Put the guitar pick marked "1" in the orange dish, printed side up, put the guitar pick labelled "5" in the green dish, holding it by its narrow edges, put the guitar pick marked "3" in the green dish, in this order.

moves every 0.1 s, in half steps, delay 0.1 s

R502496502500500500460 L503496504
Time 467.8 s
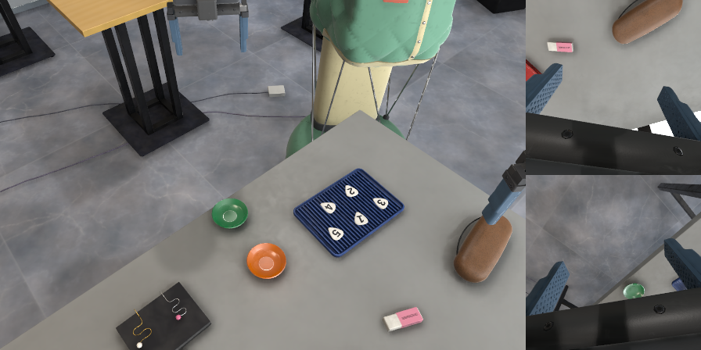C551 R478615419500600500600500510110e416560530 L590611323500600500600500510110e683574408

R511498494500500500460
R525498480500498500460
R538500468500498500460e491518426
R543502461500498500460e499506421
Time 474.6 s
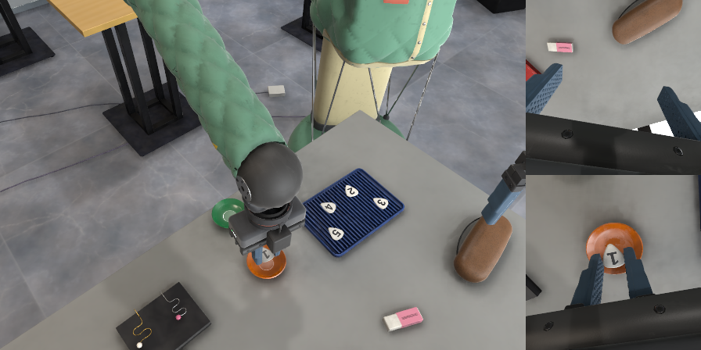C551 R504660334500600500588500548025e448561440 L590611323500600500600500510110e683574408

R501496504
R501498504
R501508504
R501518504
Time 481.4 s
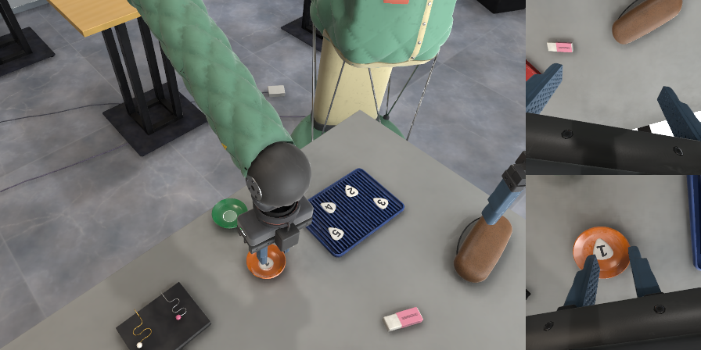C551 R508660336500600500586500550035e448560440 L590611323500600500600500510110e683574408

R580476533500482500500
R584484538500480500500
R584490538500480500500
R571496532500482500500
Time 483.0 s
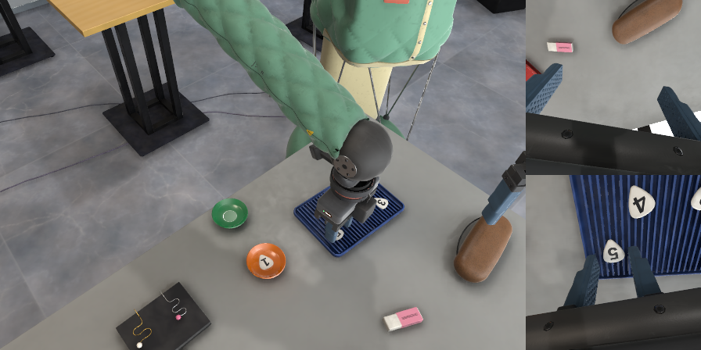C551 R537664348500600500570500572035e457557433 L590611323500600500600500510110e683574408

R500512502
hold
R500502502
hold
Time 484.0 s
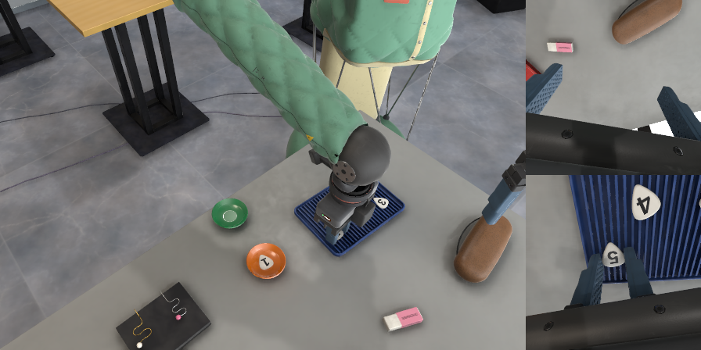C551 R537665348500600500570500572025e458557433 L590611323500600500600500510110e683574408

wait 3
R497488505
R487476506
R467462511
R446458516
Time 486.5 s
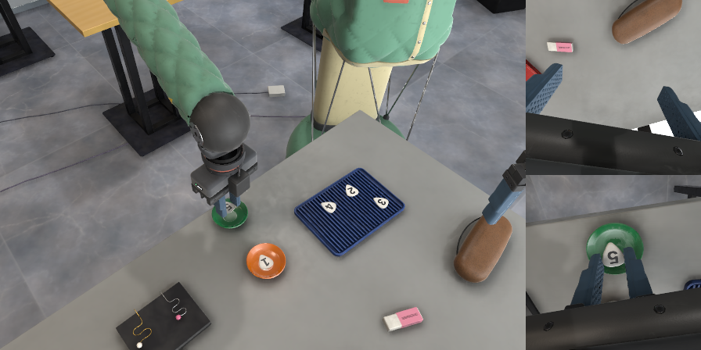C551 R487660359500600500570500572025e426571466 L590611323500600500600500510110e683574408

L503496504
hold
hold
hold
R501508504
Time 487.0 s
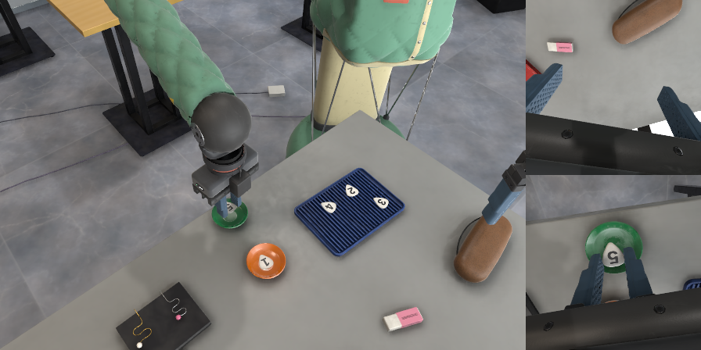C551 R487660359500600500570500572025e426570466 L590611323500600500599500510110e683574408

R501520506
R501522504
R500516502
hold
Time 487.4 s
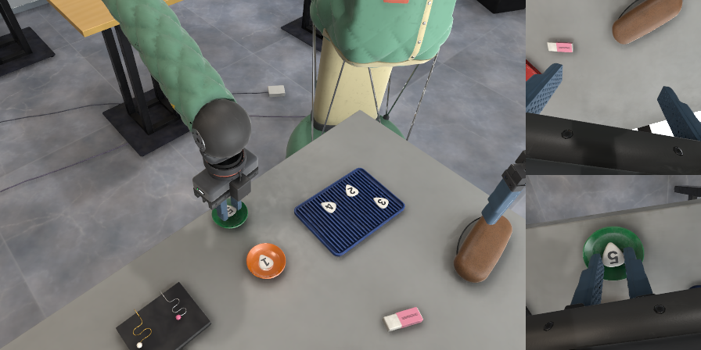C551 R487664359500600500570500572025e426572465 L590611323500600500600500510110e683574408

hold
R503496504
hold
hold
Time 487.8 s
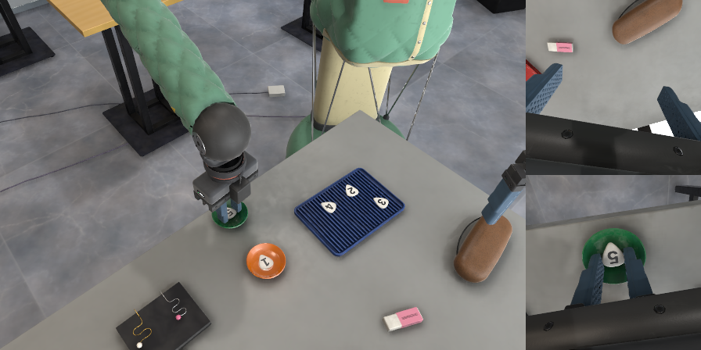C551 R487665359500600500570500572025e426572465 L590611323500600500600500510110e683574408

hold
R500496502
hold
R501496504
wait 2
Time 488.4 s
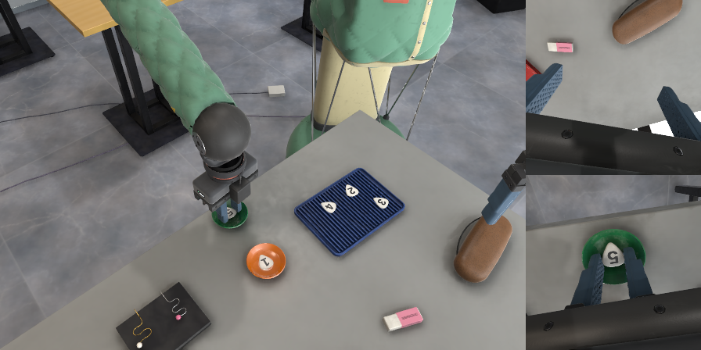C551 R487665359500600500570500572025e426572465 L590611323500600500600500510110e683574408

hold
R500496502500500500510
R500496502500500500505
hold
hold
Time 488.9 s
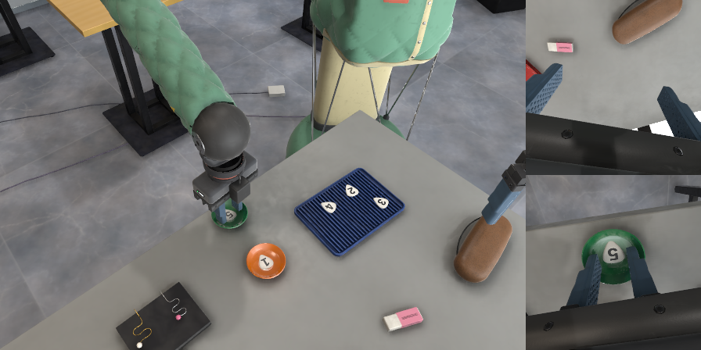C551 R487664359500600500570500572030e426572465 L590611323500600500600500510110e683574408

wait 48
R507484503500500502505
R517470504
R539460504500498500500
R560456507
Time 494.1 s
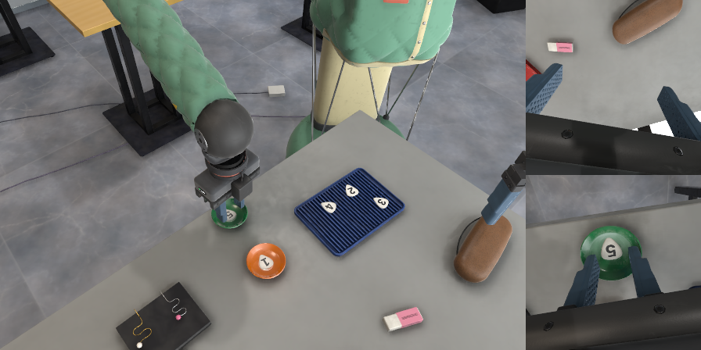C551 R488662360500600500570500572035e426570465 L590611323500600500600500510110e683574408

R582460508500496500500
R598466510500494500500e543468451
R605474511500494500500e547470447 L504498501
R607480511500494500500e552468444
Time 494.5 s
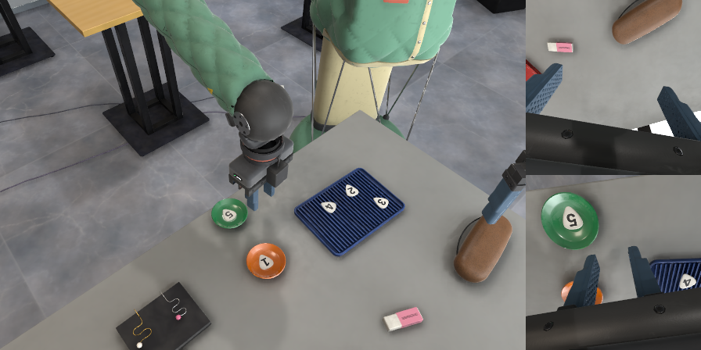C551 R505654361500600500567500574035e433563459 L590611323500600500600500510110e683574408

R609484510500494500500 L501496504
R609490512500494498500
R611492512500494498500
R607496511500494500500
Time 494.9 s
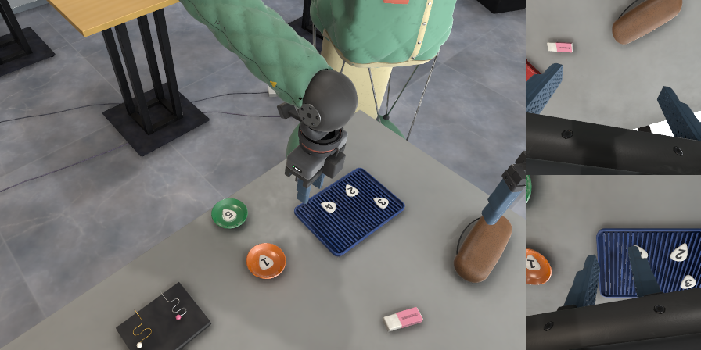C551 R528652363500600500564500577035e444555449 L590611323500600500600500510110e683574408

R609502510500494500500
R609508510500494498500e571492433
R590514509500494498500e560502441
R574520509500494498500e555506448
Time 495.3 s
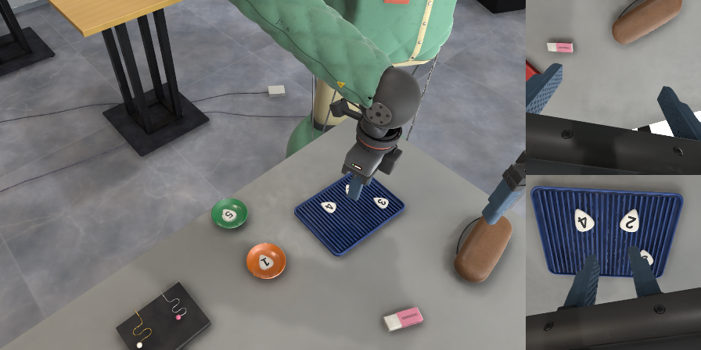C551 R553653365500600500560500580035e462548435 L590611323500600500599500510110e683574408

R550522507e540512458
R525518504498496500500
R510510503
hold
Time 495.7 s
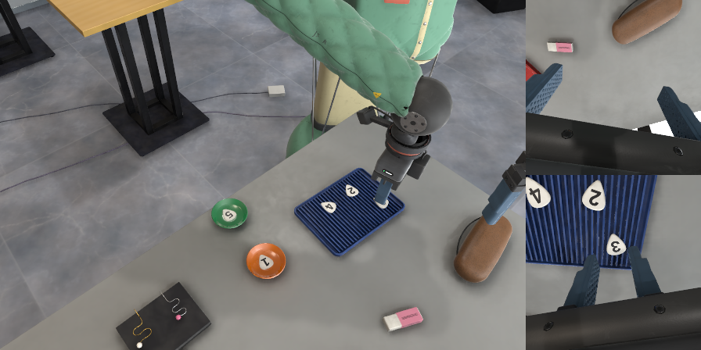C551 R562658366500600500558500582035e467548431 L590611323500600500600500510110e683574408

R500498502
hold
hold
R502496502
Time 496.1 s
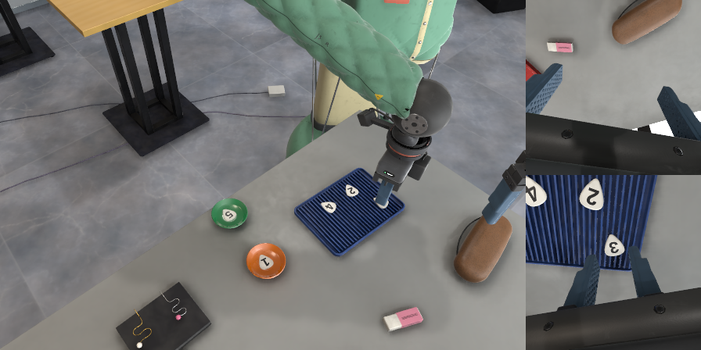C551 R562658366500600500557500582035e467548431 L590611323500600500599500510110e683574408

R502504502
R500516502500502500500 L502496502
R501524504
R501522504500502500500
R501520504
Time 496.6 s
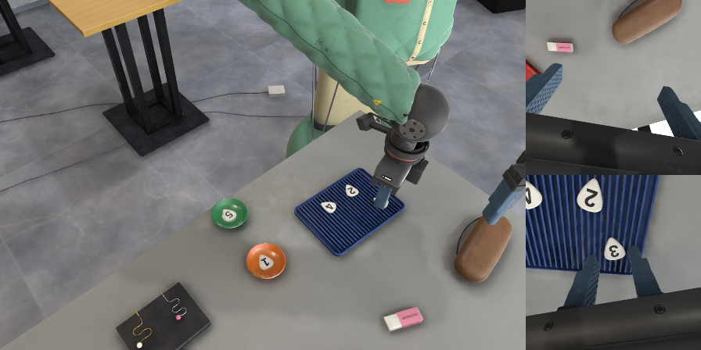C551 R562662366500600500558500581035e468550429 L590611323500600500600500510110e683574408

R502516502
R502510502
hold
hold
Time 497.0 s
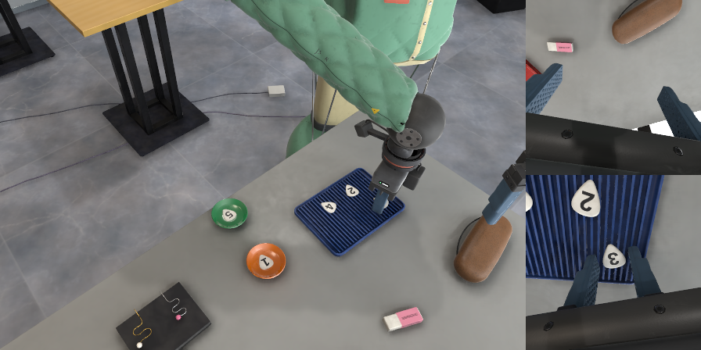C551 R562665366500600500559500581035e468551428 L590611323500600500600500510110e683574408

hold
R500502502500500500466
hold
hold
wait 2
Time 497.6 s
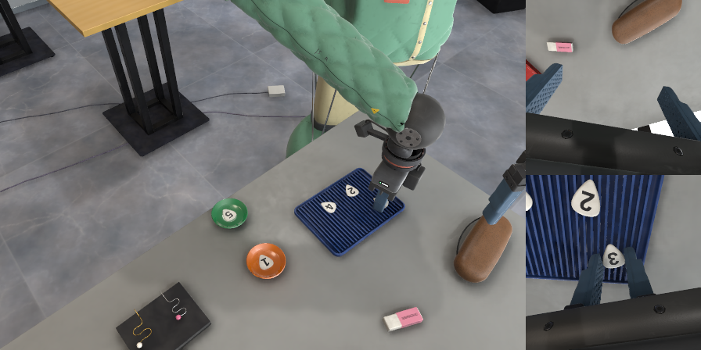C551 R562665366500600500559500581025e468551428 L590611323500600500600500510110e682574408

hold
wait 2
R496488501
R486474500
R465462499 L501496504
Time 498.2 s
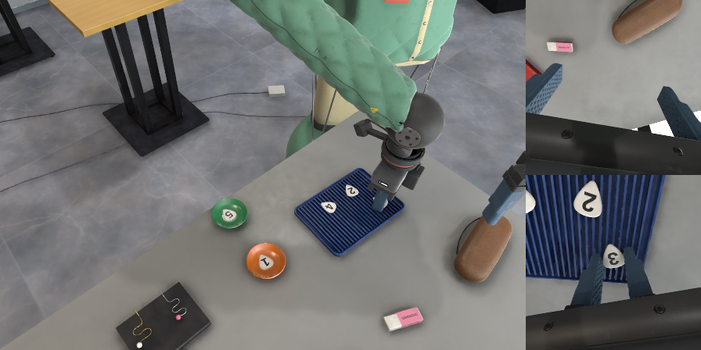C551 R560663366500600500559500581025e467550430 L590611323500600500600500510110e682574408

R443458498
R421458495
R404466494
R396474493e436532544
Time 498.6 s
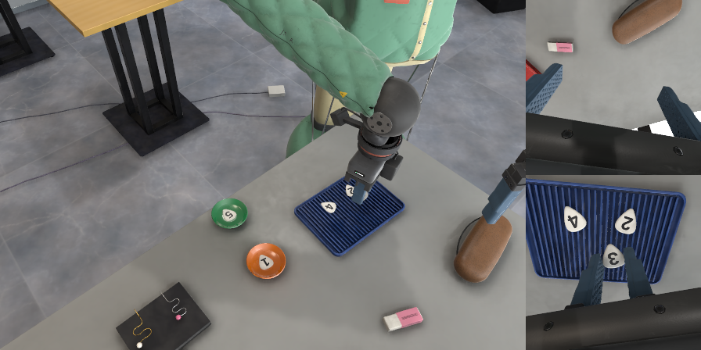C551 R547656365500600500559500581025e458550437 L590611323500600500599500510110e683574408

R398480495
R394486493
R394490493
R394492493
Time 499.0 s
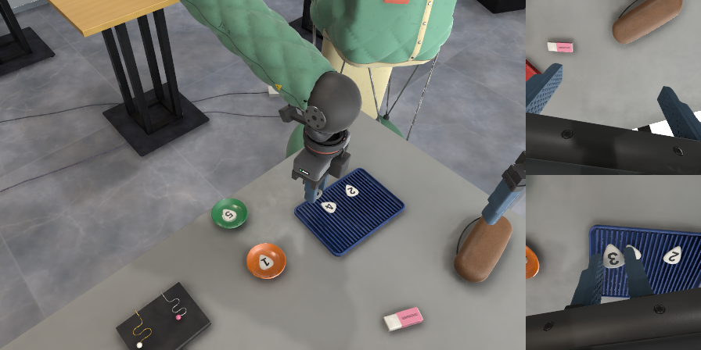C551 R521653363501600500559500581025e440558452 L590611323500600500600500510110e683574408

R396496493
R394502493e460542530
R398508493e464544528
R412514495e473538520
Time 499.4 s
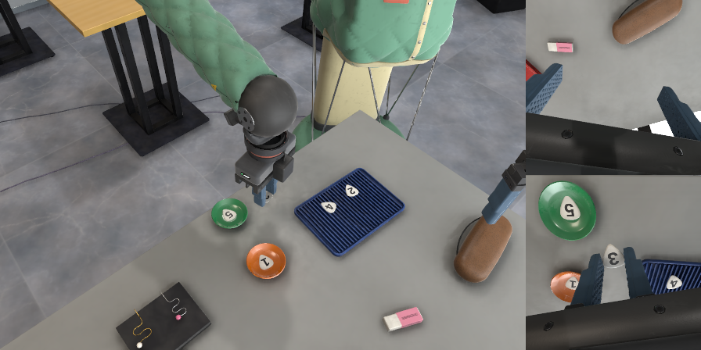C551 R501654361501600500559500581025e431564460 L590611323500600500600500510110e683574408

R428518494
R453520497
R478518499
R492510503
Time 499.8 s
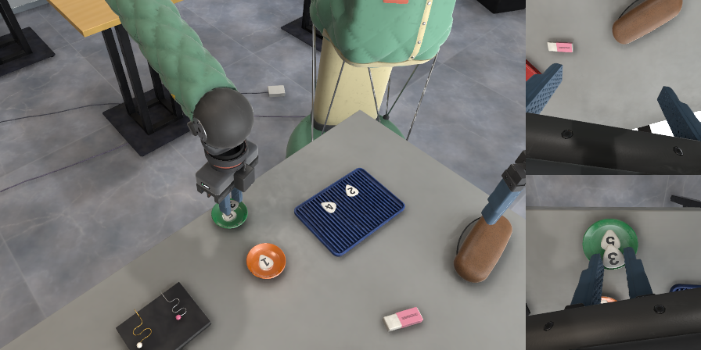C551 R487659359500600500559500581025e425571466 L590611323500600500600500510110e683574408

hold
hold
hold
R500510502
R500522500
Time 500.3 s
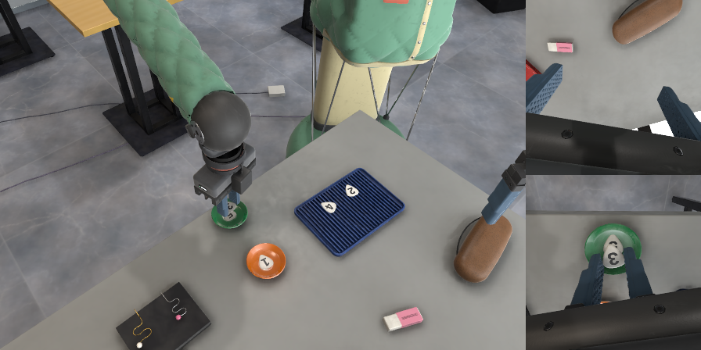C551 R487660360500600500559500581025e425572466 L590611323500600500600500510110e683574408

R500522500
R500516502
R503506504
hold
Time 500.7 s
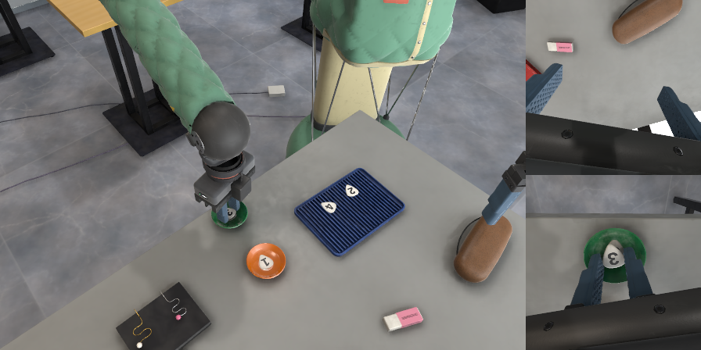C551 R486665359500600500559500581025e425573465 L590611323500600500600500510110e683574408

hold
hold
R500496502500500500510
R500496502500500500505
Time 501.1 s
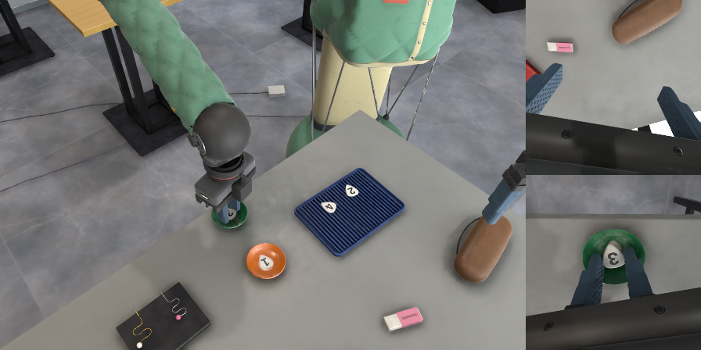C551 R487665359500600500559500581029e425573465 L590611323500600500600500510110e683574408

hold
hold
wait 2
R503482504500500500505
R503464504
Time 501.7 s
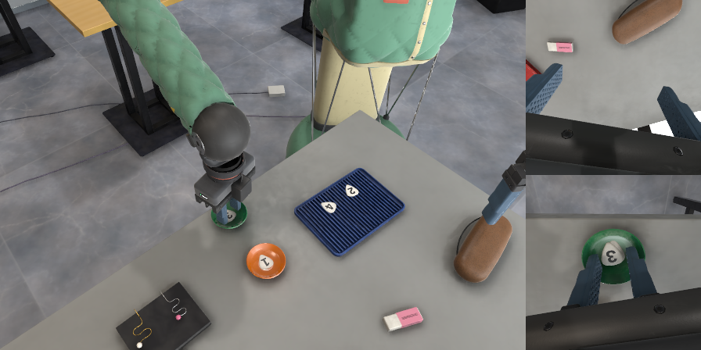C551 R487665359500600500559500581030e425573465 L590611323500600500600500510110e683574408

R503440508
R504420514
R507406523e498486514
R513398534
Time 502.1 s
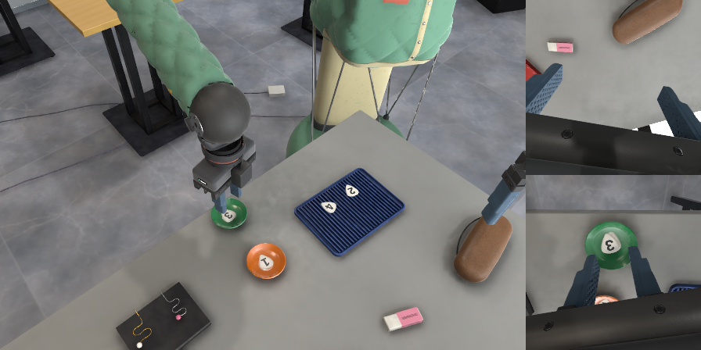C551 R487654361500600500559500581035e425570468 L590611323500600500600500510110e683574408

R514414540
R514434538
R510464525 L502498502
hold
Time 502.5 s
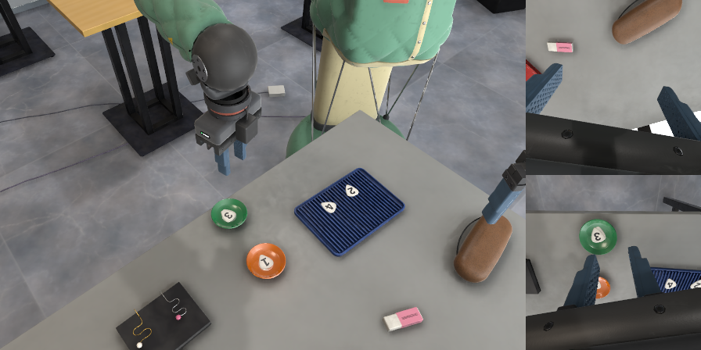C551 R489636368500600500559500581035e422568476 L590611323500600500600500510110e683574408

hold
hold
hold
R501494504
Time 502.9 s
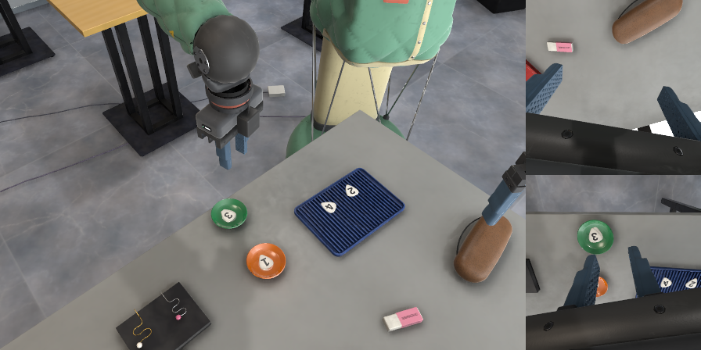C551 R490635369500600500559500581035e422568476 L590611323500600500600500510110e683574408

hold
hold
hold
hold
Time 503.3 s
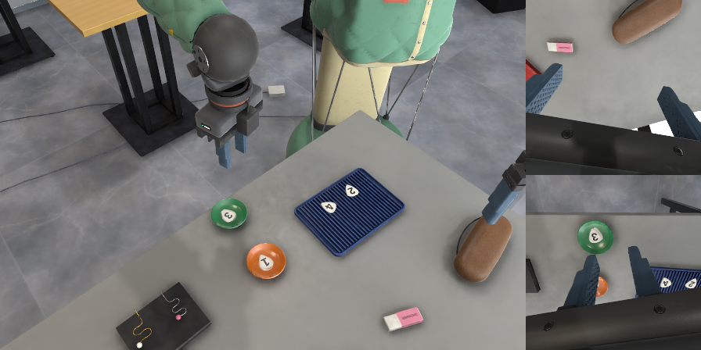C551 R490635369500600500559500581035e422568476 L590611323500600500600500510110e683574408

hold
hold
hold
hold
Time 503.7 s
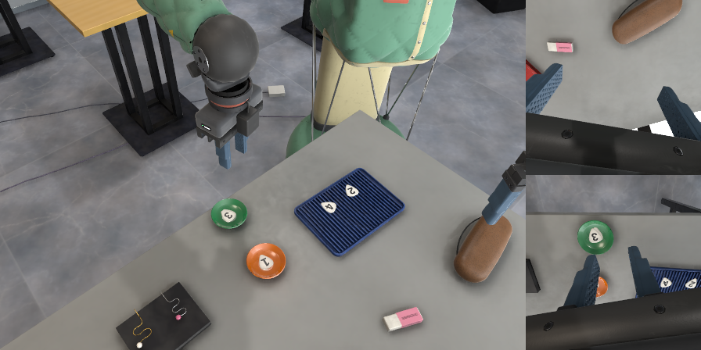C551 R490635369500600500559500581035e422568476 L590611323500600500600500510110e683574408

hold
hold
hold
hold
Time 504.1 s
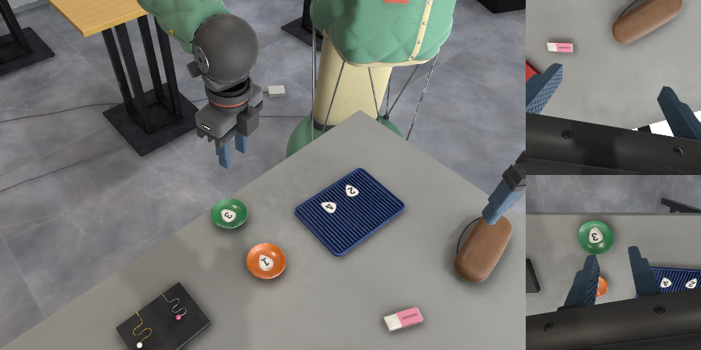C551 R490635369500600500559500581035e422568476 L590611323500600500600500510110e683574408

done
